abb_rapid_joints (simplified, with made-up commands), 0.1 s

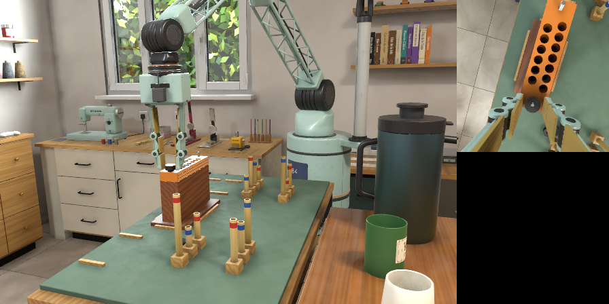R joints -17 44 80 0 56 154, 883 270 205, 0 0 -100, -69 72 0, 40. Torso joints 175. Base. Camera 1356 1271 453, -55 -81 -20, -83 56 -3
MoveAbsJ [-17.5,43.5,80.5,0.3,56.0,153.5], v10, fine, tool0;
g_MoveTo 39.8;
Set_torso [175.3];
Set_base [0.0,0.0,0.0];

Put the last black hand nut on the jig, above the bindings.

MoveAbsJ [-17.5,43.0,80.1,0.2,56.9,153.9], v30, fine, tool0;
Set_base [-0.1,0.2,0.0];
